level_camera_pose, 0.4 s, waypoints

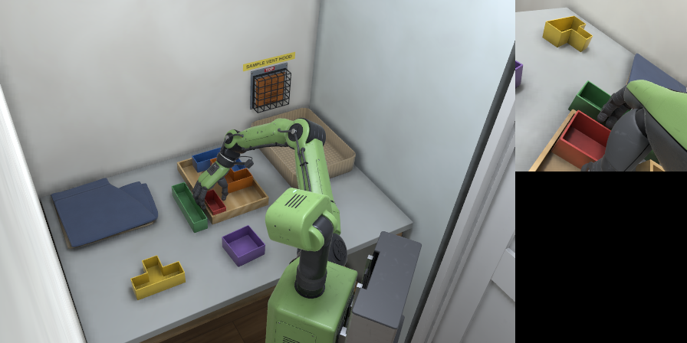R -117 1253 1298, 2 100 -6, -86 -1 -50, 61, tips 15 8 124, 21 84 126, 4 84 125, -13 84 122. Base. Camera 1305, 2 65 76, 100 -2 0
R471813575502600494414499450061t500500500i500500500m500500500r500500500 B500500500

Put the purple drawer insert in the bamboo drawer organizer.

R470804567503599489416497446096t500473495i500528495m500528496r500528496
